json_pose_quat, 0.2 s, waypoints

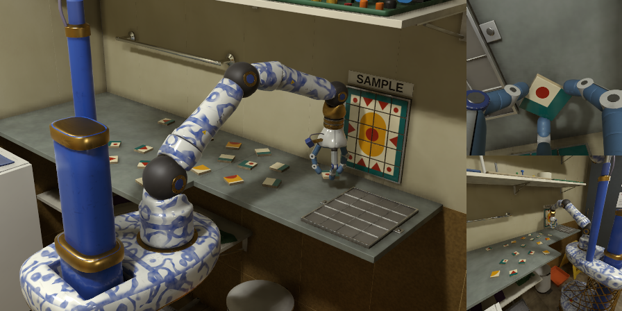R 634 -75 55, -1 -1 -100, 65 76 -2, 50, tips 0 -29 146, 30 17 147, -31 17 146. Base. Camera -752 -1125 838, 63 67 -39, 73 -68 1
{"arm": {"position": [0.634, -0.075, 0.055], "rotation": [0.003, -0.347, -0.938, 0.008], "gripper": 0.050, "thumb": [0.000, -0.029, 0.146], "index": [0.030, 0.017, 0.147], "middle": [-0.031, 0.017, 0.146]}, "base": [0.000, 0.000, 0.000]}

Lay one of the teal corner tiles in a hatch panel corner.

{"arm": {"position": [0.634, -0.076, 0.056], "rotation": [0.003, -0.347, -0.938, 0.007], "gripper": 0.036, "thumb": [0.000, -0.026, 0.145], "index": [0.018, 0.014, 0.143], "middle": [-0.020, 0.015, 0.143]}, "base": [-0.003, -0.027, 0.000]}
